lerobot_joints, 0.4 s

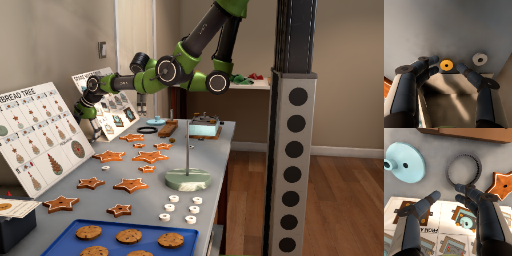R joints 3 4 104 -41 -99 -108, 487 -316 934, 0 -1 -100, -8 100 -1, 27, tips 0 -23 145, 12 21 146, -12 21 146. L joints -26 34 50 -9 -43 -159, 671 -67 872, 0 -9 -100, 98 -20 2, 34, tips 0 26 145, 12 -25 146, -12 -25 147. Torso joints 718. Base. Camera 177 1418 1302, 5 -97 -25, -100 -5 1
{"right_j1.pos": 3.2, "right_j2.pos": 3.7, "right_j3.pos": 104.4, "right_j4.pos": -40.5, "right_j5.pos": -98.7, "right_j6.pos": -107.6, "right_grip.pos": 21, "right_thumb_x.pos": 0.0, "right_thumb_y.pos": -22.7, "right_thumb_z.pos": 145.3, "right_index_x.pos": 11.5, "right_index_y.pos": 21.0, "right_index_z.pos": 146.3, "right_middle_x.pos": -11.5, "right_middle_y.pos": 21.0, "right_middle_z.pos": 146.5, "left_j1.pos": -26.1, "left_j2.pos": 34.0, "left_j3.pos": 49.6, "left_j4.pos": -8.8, "left_j5.pos": -42.6, "left_j6.pos": -159.4, "left_grip.pos": 27, "left_thumb_x.pos": 0.0, "left_thumb_y.pos": 25.7, "left_thumb_z.pos": 145.4, "left_index_x.pos": 11.5, "left_index_y.pos": -24.9, "left_index_z.pos": 146.5, "left_middle_x.pos": -11.5, "left_middle_y.pos": -24.9, "left_middle_z.pos": 146.5, "t1.pos": 717.9, "forward.pos": 0.0, "left.pos": 0.0, "turn_left.pos": 0.0}

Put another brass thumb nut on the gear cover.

{"right_j1.pos": 3.2, "right_j2.pos": 3.7, "right_j3.pos": 104.4, "right_j4.pos": -40.5, "right_j5.pos": -98.7, "right_j6.pos": -107.6, "right_grip.pos": 21, "right_thumb_x.pos": 0.0, "right_thumb_y.pos": -22.9, "right_thumb_z.pos": 145.4, "right_index_x.pos": 11.5, "right_index_y.pos": 21.1, "right_index_z.pos": 146.2, "right_middle_x.pos": -11.5, "right_middle_y.pos": 20.6, "right_middle_z.pos": 146.2, "left_j1.pos": -26.1, "left_j2.pos": 33.9, "left_j3.pos": 49.4, "left_j4.pos": -8.9, "left_j5.pos": -42.3, "left_j6.pos": -159.4, "left_grip.pos": 19, "left_thumb_x.pos": 0.0, "left_thumb_y.pos": 21.2, "left_thumb_z.pos": 145.4, "left_index_x.pos": 11.5, "left_index_y.pos": -20.4, "left_index_z.pos": 146.5, "left_middle_x.pos": -11.5, "left_middle_y.pos": -20.4, "left_middle_z.pos": 146.5, "t1.pos": 717.9, "forward.pos": 0.1, "left.pos": 0.1, "turn_left.pos": 0.0}
